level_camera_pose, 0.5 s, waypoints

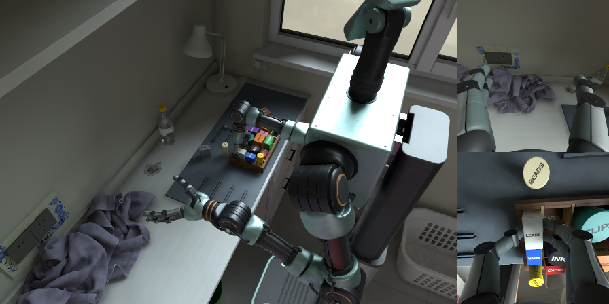R 35 1140 1025, 0 100 2, 43 -2 90, 23, tips 0 -20 145, 12 20 146, -12 20 146. L -198 856 593, -89 19 42, 43 0 90, 126, tips 0 75 145, 12 -74 147, -12 -74 147. Base. Camera 1210, -1 74 67, 100 1 0
R509785506500600502543498590023t500500500i500500500m500500500 L450714398411519542543500590126t500500500i500500500m500500500 B500500500

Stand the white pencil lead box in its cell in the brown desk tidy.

R509785506501600501544499590031t500495500i500505500m500505500
